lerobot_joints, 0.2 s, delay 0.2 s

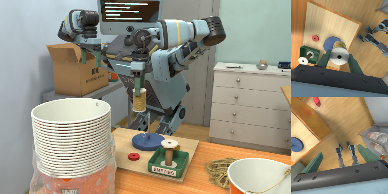R joints 153 8 -83 87 118 -101 84, 431 29 294, 0 0 -100, 0 -100 0, 110. L joints 18 125 25 112 123 -82 154, 437 370 222, 1 -1 -100, -86 -52 0, 54. Torso joints 295. Base. Camera 1157 1096 485, -69 -67 -27, -70 72 2
{"right_j1.pos": 152.6, "right_j2.pos": 7.6, "right_j3.pos": -83.5, "right_j4.pos": 87.3, "right_j5.pos": 118.3, "right_j6.pos": -100.5, "right_j7.pos": 84.1, "right_grip.pos": 100, "left_j1.pos": 17.9, "left_j2.pos": 125.0, "left_j3.pos": 25.2, "left_j4.pos": 112.4, "left_j5.pos": 123.3, "left_j6.pos": -81.7, "left_j7.pos": 153.9, "left_grip.pos": 49, "t1.pos": 294.8, "forward.pos": 0.0, "left.pos": 0.0, "turn_left.pos": 0.0}

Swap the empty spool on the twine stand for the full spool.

{"right_j1.pos": 152.7, "right_j2.pos": 7.6, "right_j3.pos": -83.5, "right_j4.pos": 87.3, "right_j5.pos": 118.3, "right_j6.pos": -100.6, "right_j7.pos": 84.0, "right_grip.pos": 100, "left_j1.pos": 21.7, "left_j2.pos": 120.9, "left_j3.pos": 21.5, "left_j4.pos": 106.0, "left_j5.pos": 120.8, "left_j6.pos": -87.6, "left_j7.pos": 152.5, "left_grip.pos": 43, "t1.pos": 294.3, "forward.pos": 0.0, "left.pos": 0.0, "turn_left.pos": 0.0}
